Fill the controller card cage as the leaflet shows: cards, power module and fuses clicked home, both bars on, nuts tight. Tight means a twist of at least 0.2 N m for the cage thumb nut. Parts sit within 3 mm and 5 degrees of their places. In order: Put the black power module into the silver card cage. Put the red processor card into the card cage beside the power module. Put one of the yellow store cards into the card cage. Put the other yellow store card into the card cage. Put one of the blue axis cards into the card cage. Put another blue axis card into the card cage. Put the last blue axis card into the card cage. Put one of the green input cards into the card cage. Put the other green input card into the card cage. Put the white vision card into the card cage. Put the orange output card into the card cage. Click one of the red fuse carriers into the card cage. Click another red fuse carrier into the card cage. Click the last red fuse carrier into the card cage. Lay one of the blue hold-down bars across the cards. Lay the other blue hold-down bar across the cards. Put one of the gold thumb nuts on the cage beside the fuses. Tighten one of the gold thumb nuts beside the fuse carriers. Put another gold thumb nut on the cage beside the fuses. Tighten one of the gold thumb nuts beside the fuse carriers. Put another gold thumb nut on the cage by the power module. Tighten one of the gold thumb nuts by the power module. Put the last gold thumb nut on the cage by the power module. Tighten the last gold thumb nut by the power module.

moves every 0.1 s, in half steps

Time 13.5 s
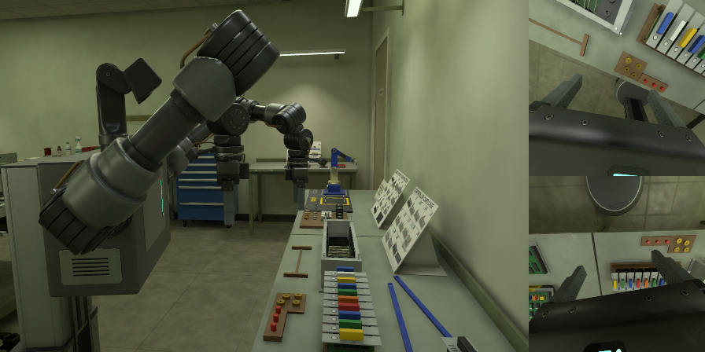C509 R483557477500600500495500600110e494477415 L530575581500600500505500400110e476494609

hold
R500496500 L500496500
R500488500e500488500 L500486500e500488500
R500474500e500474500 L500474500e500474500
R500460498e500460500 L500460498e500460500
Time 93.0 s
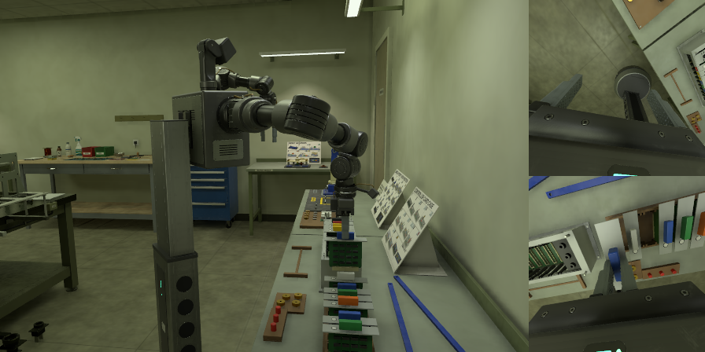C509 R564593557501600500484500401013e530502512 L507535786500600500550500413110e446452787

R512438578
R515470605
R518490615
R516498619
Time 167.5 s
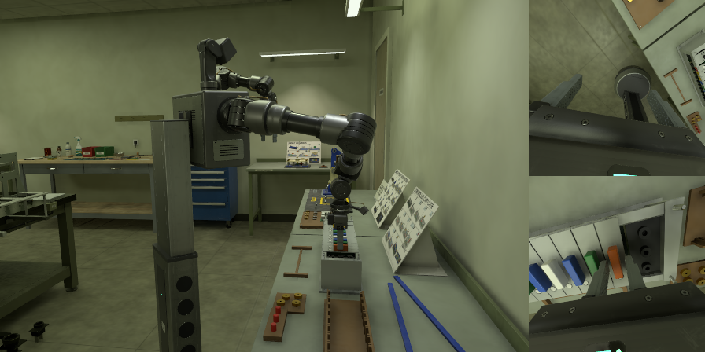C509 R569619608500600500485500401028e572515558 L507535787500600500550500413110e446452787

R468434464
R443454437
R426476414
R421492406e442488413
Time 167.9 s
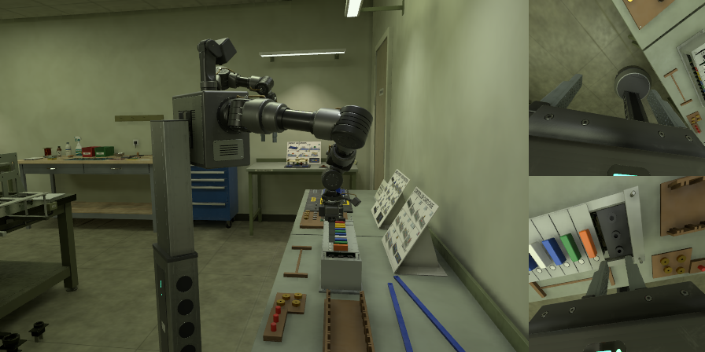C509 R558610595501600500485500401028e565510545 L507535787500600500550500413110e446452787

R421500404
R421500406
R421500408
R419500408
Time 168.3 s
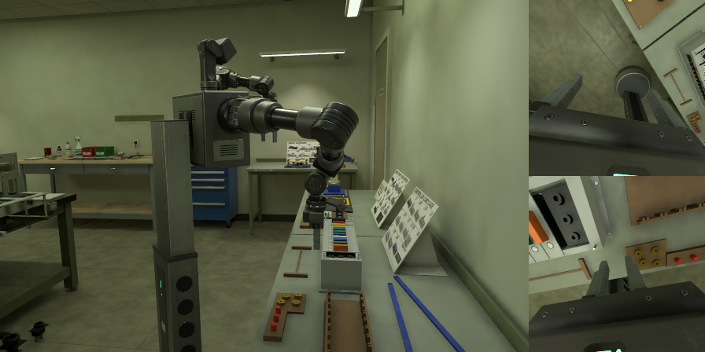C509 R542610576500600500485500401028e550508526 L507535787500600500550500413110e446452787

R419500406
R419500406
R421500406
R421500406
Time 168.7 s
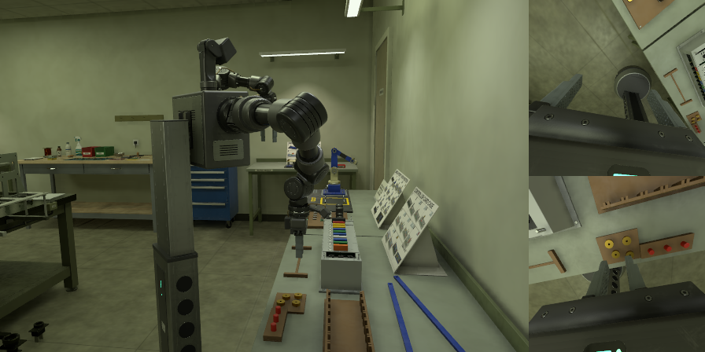C509 R526610558500600500485500401028e526502510 L507535786500600500550500413110e446452787

R421498408
R423504410
R436532425e411486480
R453560442e464514492
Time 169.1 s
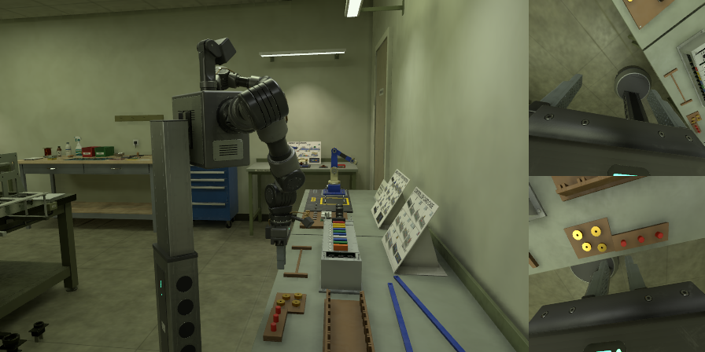C509 R512614541500600500484500401028e503494503 L506535787500600500550500413110e446452787

R480560465498500498500e555516511
R493546486500500500500e614508528
R498536502e612518533
R498534508e577530526
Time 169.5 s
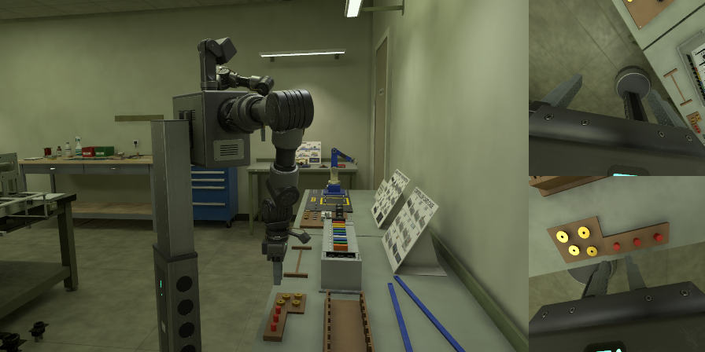C509 R511624538500600500485500401028e518497507 L507535787500600500550500413110e446452787

R498530502e553532519
R496530500e545532520
R498530498e541532520
R502536500
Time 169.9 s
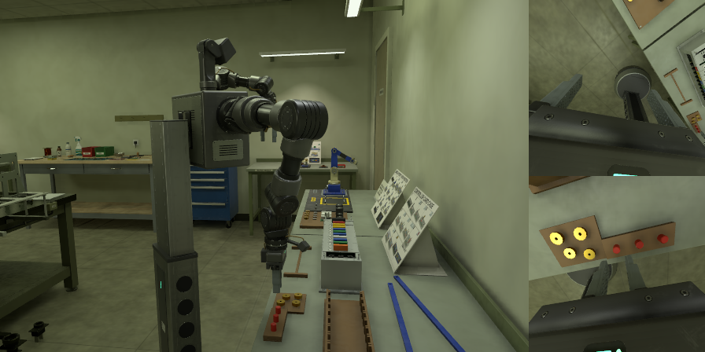C509 R510630538500600500484500401028e528504511 L506535786500600500550500413110e446452787

R504550500
R500554502
R498534502e523538519
hold
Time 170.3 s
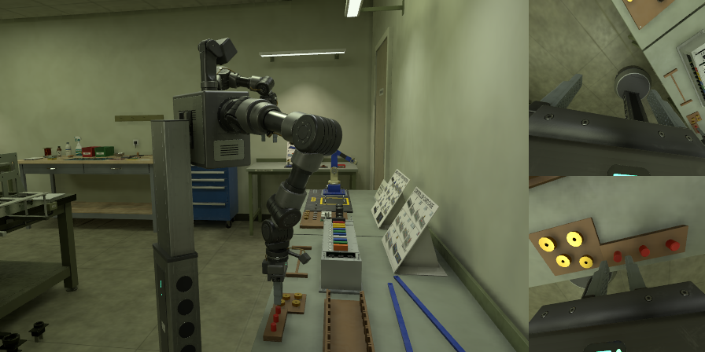C509 R511638539500600500484500401028e536514516 L507535787500600500550500413110e446452787

hold
hold
R500518500
R500536500e513536515
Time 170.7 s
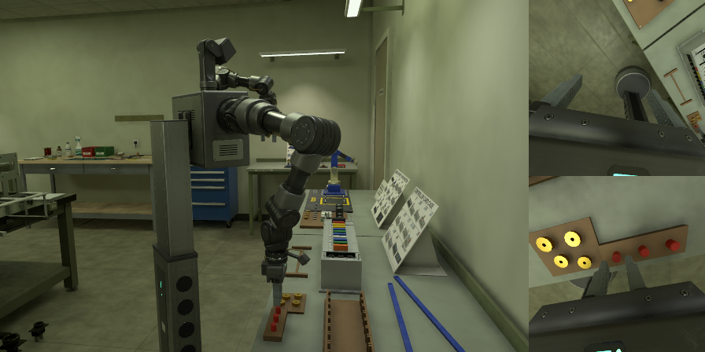C509 R510640539500600500484500401028e536514517 L507535787500600500550500413110e446452787

R498544500e511542515
R498538498e505536512
R498524500e502524508
hold
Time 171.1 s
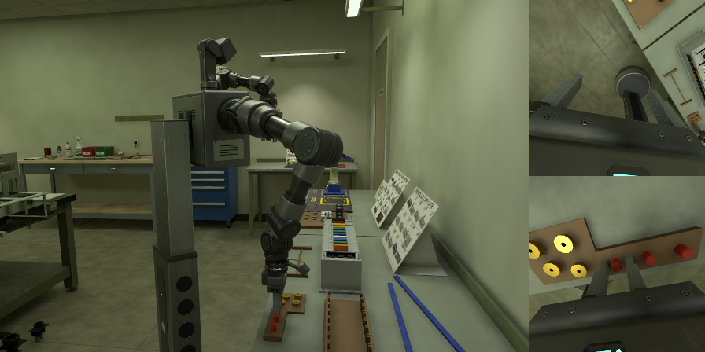C509 R510647539500600500484500401028e538522519 L507535787500600500550500413110e446452787

R500500500
R502498500500500500472
hold
R500500500
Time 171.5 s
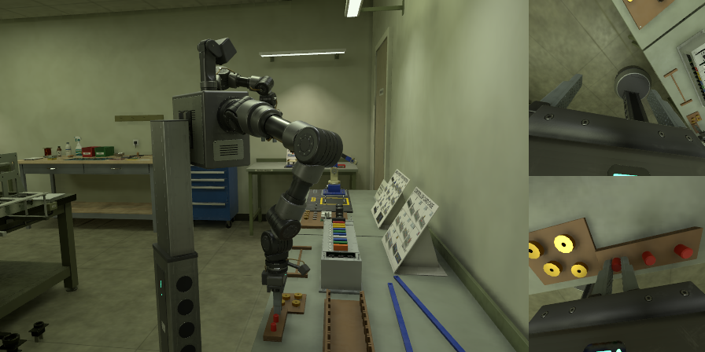C509 R510646539500600500484500401015e538522519 L507535787500600500550500413110e446452787

hold
hold
hold
R498470500
R498434500
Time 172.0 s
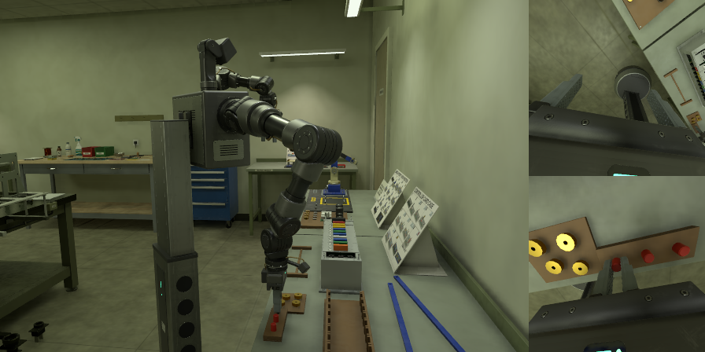C509 R510643538500600500485500401015e537520519 L507535787500600500550500413110e446452787

R498402500
R498388500e454386460 Le500500500
R504384508e452382470
R517386519
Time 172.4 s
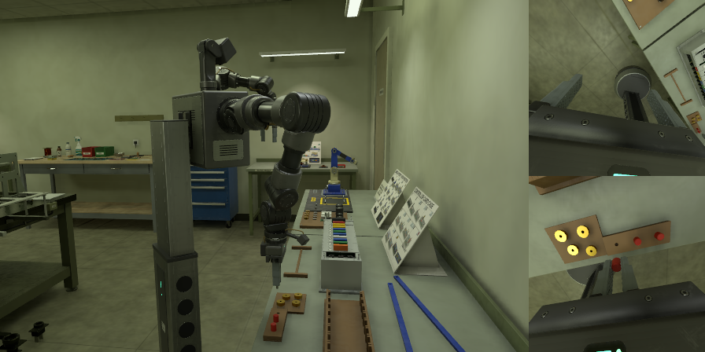C509 R510621539500600500484500401015e529499511 L507535786500600500550500413110e446452787

R540410548
R557438569
R572470583
R578488588
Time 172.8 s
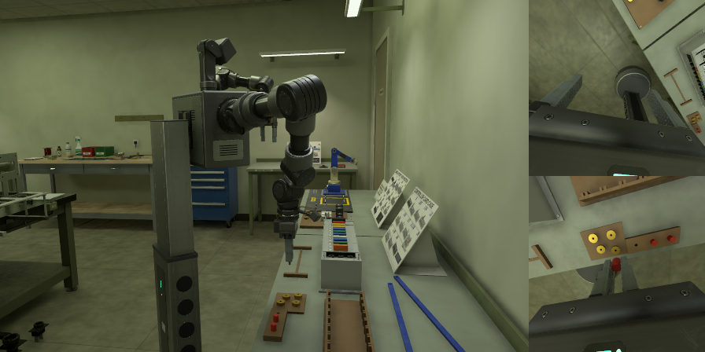C509 R522610553500600500484500401015e526490511 L507535787500600500550500413110e446452787

R579500590
R580500590
R580500590
R579500590
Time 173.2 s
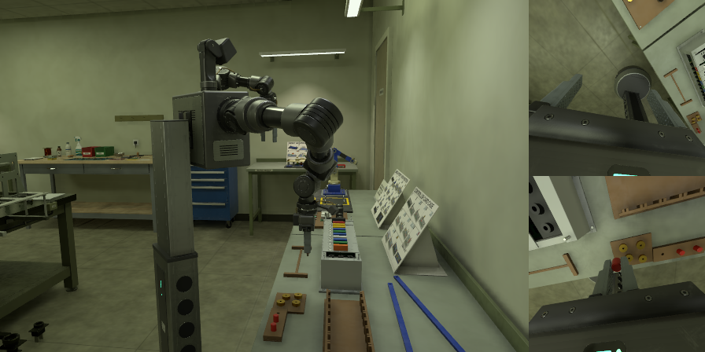C509 R538610571500600501484501401015e537506516 L507535786500600500550500413110e446452787

R579500592e575580568
R579500590
R581502592498500500500
R572508587e568544583
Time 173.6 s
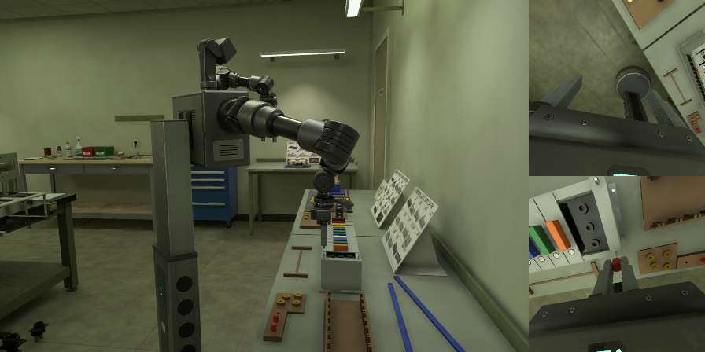C509 R553611589500600500484500401015e552520530 L507535787500600500550500413110e446452787

R551524564e549530566
R530540537
R511534513
hold
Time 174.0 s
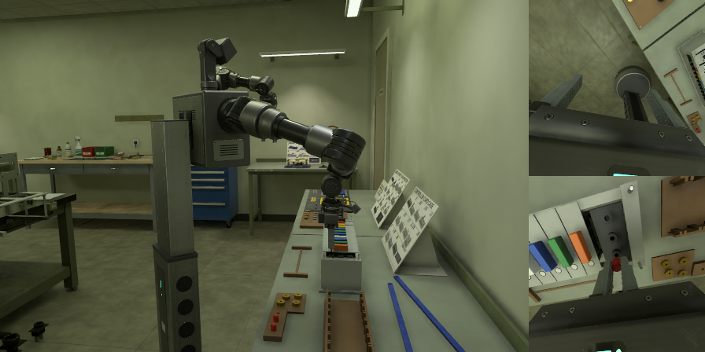C509 R559616596500600500484500401015e558525540 L507535787500600500550500413110e446452787

hold
hold
hold
R500510500
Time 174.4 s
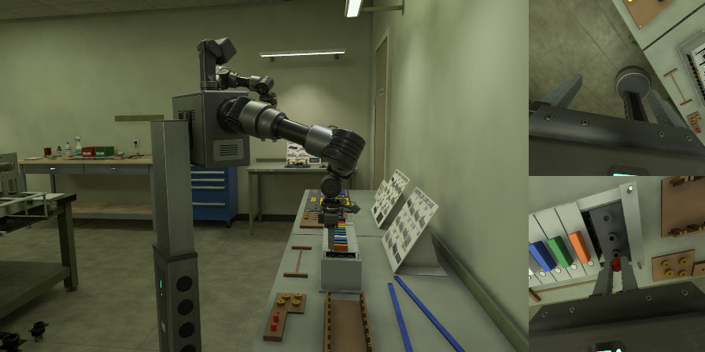C509 R559616596500600500484500401015e558525540 L507535787500600500550500413110e446452787

R500518500
R498522500
R500520500
R500520500
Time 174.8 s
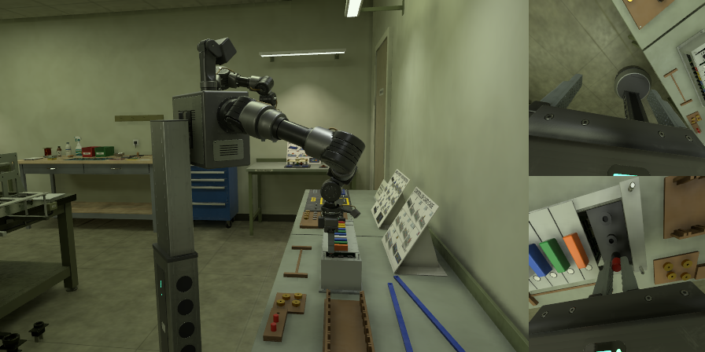C509 R559620596500600500484500401015e558527540 L507535787500600500550500413110e446452787

R500520500
R498524498
R498524498
R500522498
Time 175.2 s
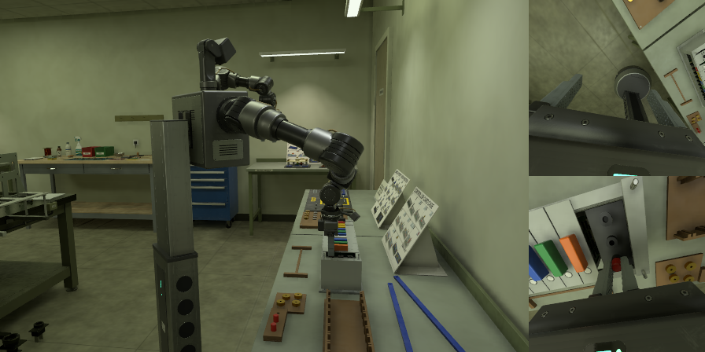C509 R559623596501600500484500401015e558529541 L506535787500600500550500413110e446452787

hold
hold
R498506498
R498500498
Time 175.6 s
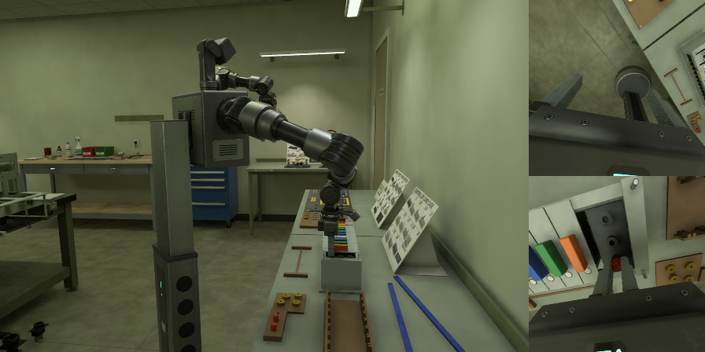C509 R559623596501600500484500401015e558529541 L507535787500600500550500413110e446452787

R498498498
hold
hold
hold
